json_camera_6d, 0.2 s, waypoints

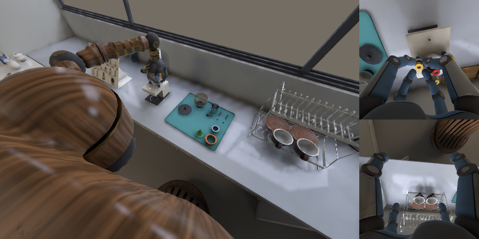R 574 261 249, 0 57 82, -30 -78 55, 195, tips 0 -110 179, 109 0 179, 0 109 179, -109 0 179. L -164 -297 916, -4 51 86, -100 3 -6, 30, tips 0 25 179, 24 0 179, 0 -25 179, -24 0 179. Base. Camera 1655, 0 -57 -82
{"right": {"position": [0.574, 0.261, 0.249], "rotation": [-0.954, 0.246, -0.173, -0.300, -0.781, 0.547], "gripper": 0.195, "thumb": [0.000, -0.110, 0.179], "index": [0.109, 0.000, 0.179], "middle": [0.000, 0.109, 0.179], "ring": [-0.109, 0.000, 0.179]}, "left": {"position": [-0.164, -0.297, 0.916], "rotation": [0.054, 0.861, -0.505, -0.998, 0.027, -0.061], "gripper": 0.030, "thumb": [0.000, 0.025, 0.179], "index": [0.024, 0.000, 0.179], "middle": [0.000, -0.025, 0.179], "ring": [-0.024, 0.000, 0.179]}, "base": [0.000, 0.000, 0.000]}

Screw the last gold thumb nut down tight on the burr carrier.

{"right": {"position": [0.574, 0.260, 0.248], "rotation": [-0.954, 0.246, -0.173, -0.301, -0.781, 0.547], "gripper": 0.195, "thumb": [0.000, -0.110, 0.179], "index": [0.109, 0.000, 0.179], "middle": [0.000, 0.109, 0.179], "ring": [-0.109, 0.000, 0.179]}, "left": {"position": [-0.164, -0.298, 0.915], "rotation": [0.441, 0.781, -0.441, -0.897, 0.364, -0.251], "gripper": 0.030, "thumb": [0.000, 0.025, 0.179], "index": [0.024, 0.000, 0.178], "middle": [0.000, -0.024, 0.178], "ring": [-0.024, 0.000, 0.179]}, "base": [0.000, 0.000, 0.000]}
